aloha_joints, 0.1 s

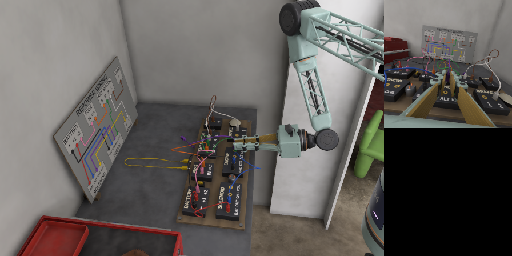R joints 58 85 133 -58 -101 -32, 571 -335 111, 98 0 -17, 0 -100 0, 13. Torso joints 332. Base. Camera 528 738 1027, 17 -77 -61, -98 -18 -6
[1.015, 1.492, 2.321, -1.017, -1.759, -0.563, 0.07, 0.332, 0.000, 0.000, 0.000]

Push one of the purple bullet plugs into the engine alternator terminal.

[1.018, 1.503, 2.311, -1.020, -1.758, -0.565, 0.00, 0.332, 0.000, 0.000, 0.000]
